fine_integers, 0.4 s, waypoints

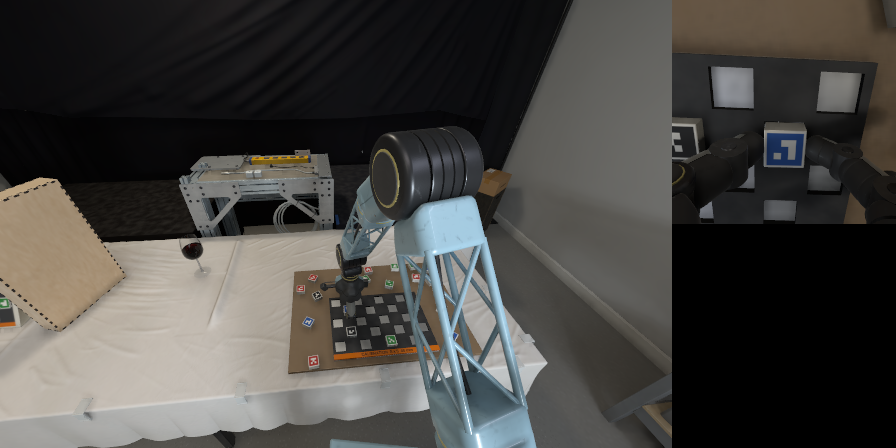R 596 208 789, 1 0 -100, 99 17 1, 32, tips 0 -28 175, 30 98 175, 0 27 178, -30 95 176. Base. Head 5 35. Camera 28 210 1583, 81 6 -58, 8 -100 0
59627,20756,78905,20241,23942,74,3156,0,-2778,17495,3034,9825,17528,0,2708,17775,-3034,9516,17580,0,0,0,788,6162

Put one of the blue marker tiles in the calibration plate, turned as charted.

60382,20925,81093,20356,23855,54,4017,0,-3293,17489,3034,9842,17526,0,3019,17756,-3034,9493,17589,0,0,-1,788,6162
